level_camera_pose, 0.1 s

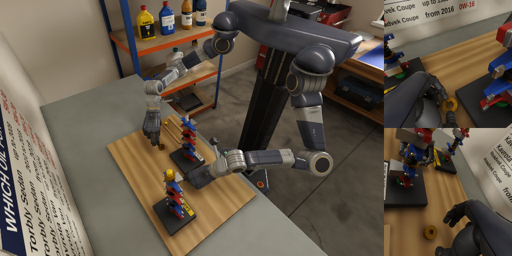R -153 734 643, 0 100 0, -5 0 -100, 45, tips 15 17 125, 24 77 126, 6 77 125, -10 40 66, -21 39 60. L 12 780 469, -22 88 42, 89 0 46, 13, tips 17 -26 106, 17 -65 108, 6 -43 68, -10 -41 61, -21 -40 55. Base. Camera 808, 1 72 70, 100 -1 0
R462683411500600500495500400045t500500500i500500500m500500500r500500500l500500500 L503695367478588542589500546013t500500500i500500500m500500500r500500500l500500500 B500500500

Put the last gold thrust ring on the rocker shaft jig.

Ri500499500 L503688368479588542589500546009t500498499i501503498m500499499r500499499l500499499
